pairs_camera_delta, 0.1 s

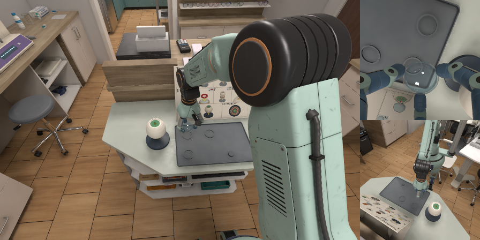R 35 24 730, 1 65 76, -99 -12 11, 46, tips 0 -31 147, 28 16 146, -26 15 147. Base. Camera 718, 0 -65 -76

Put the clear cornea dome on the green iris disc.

position x=-39 y=-14 z=-7 rotation rx=+0.0 ry=-6.0 rz=-6.5 grip=-4 thumb thumb_x=+0 thumb_y=+2 thumb_z=+0 index index_x=-1 index_y=-2 index_z=-1 middle middle_x=+1 middle_y=-1 middle_z=+0
